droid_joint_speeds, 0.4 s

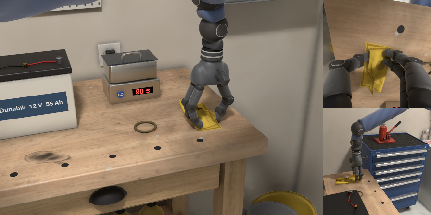R joints 97 23 -124 77 -60 15 8, 892 -173 23, -3 3 -100, -74 67 4, 40, tips 0 -34 176, 15 29 178, -15 29 178. Torso joints 806. Camera -76 -536 546, 80 42 -43, 46 -89 -2

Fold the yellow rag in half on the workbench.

[0.00, 0.00, 0.01, 0.02, 0.00, -0.01, 0.01, 0.67, 0.000, -0.004, 0.000, 0.000, 0.004, 0.000, 0.000, 0.004, 0.000, 0.000]
